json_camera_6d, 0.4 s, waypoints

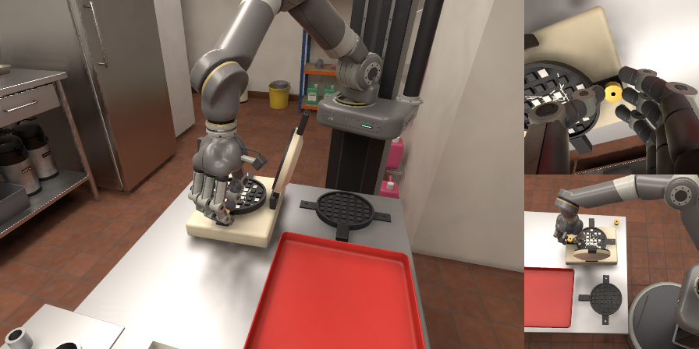R -85 73 678, -3 88 47, -57 37 -73, 22, tips 0 -21 175, 30 17 177, 0 24 178, -30 17 177. Base. Camera 497, 0 -86 -51
{"arm": {"position": [-0.085, 0.073, 0.678], "rotation": [0.820, 0.293, -0.492, -0.572, 0.375, -0.730], "gripper": 0.022, "thumb": [0.000, -0.021, 0.175], "index": [0.030, 0.017, 0.177], "middle": [0.000, 0.024, 0.178], "ring": [-0.030, 0.017, 0.177]}, "base": [0.000, 0.000, 0.000]}

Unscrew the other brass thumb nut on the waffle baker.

{"arm": {"position": [-0.088, 0.074, 0.678], "rotation": [0.986, -0.085, 0.144, 0.167, 0.459, -0.873], "gripper": 0.007, "thumb": [0.000, -0.017, 0.173], "index": [0.030, 0.017, 0.177], "middle": [0.000, 0.018, 0.177], "ring": [-0.030, 0.018, 0.177]}, "base": [0.000, 0.000, 0.000]}
